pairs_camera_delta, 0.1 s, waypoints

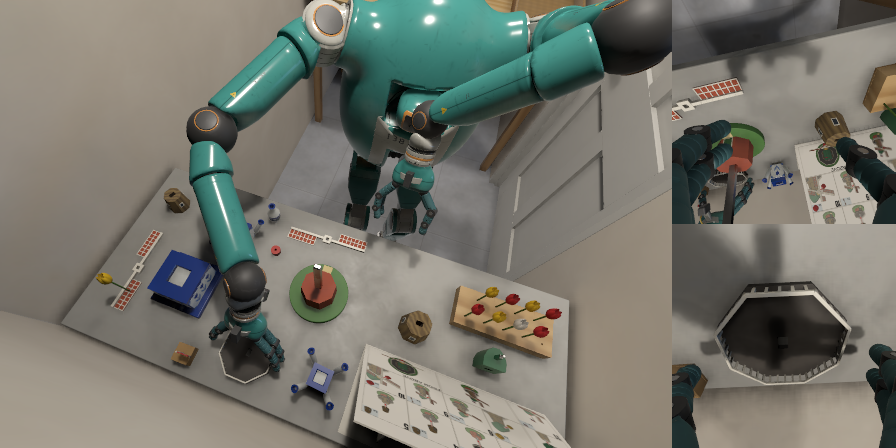R -202 281 734, -17 76 63, 94 32 -13, 126, tips 0 -82 141, 12 81 143, -12 81 143. L 152 -10 767, -14 83 55, 85 38 -37, 94, tips 0 56 145, 12 -55 147, -12 -55 147. Base. Camera 832, 3 -46 -89

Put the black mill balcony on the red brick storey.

R: position x=-1 y=+5 z=+11 rotation rx=+0.5 ry=+0.0 rz=-0.5 thumb thumb_x=+0 thumb_y=+0 thumb_z=+0 index index_x=+0 index_y=+0 index_z=+0 middle middle_x=+0 middle_y=+0 middle_z=+0 | L: position x=+0 y=+0 z=+0 grip=+1 thumb thumb_x=+0 thumb_y=+0 thumb_z=+0 index index_x=+0 index_y=+0 index_z=+0 middle middle_x=+0 middle_y=+0 middle_z=+0 | base forward=+0 left=+0 turn_left=+0.0
